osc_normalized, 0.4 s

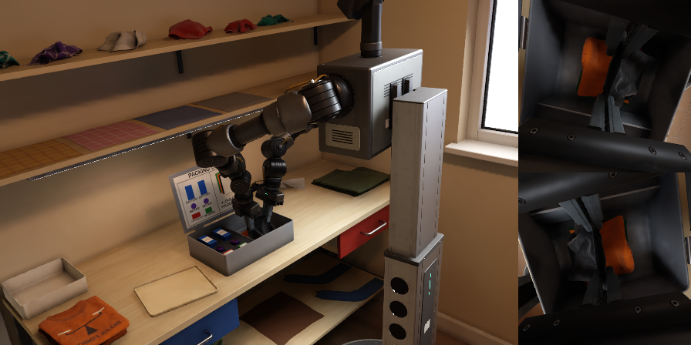R 466 63 865, 11 21 -97, 99 -12 8, 8. L 477 146 864, 6 -20 -98, -99 12 -8, 3. Base. Camera -681 1386 1746, 62 -70 -36, -77 -64 -7

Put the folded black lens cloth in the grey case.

[0.154, -0.015, -0.169, -0.009, -0.060, 0.003, 0.90, 0.152, -0.015, -0.169, -0.003, -0.072, -0.002, 0.90, 0.000, 0.000, 0.000]
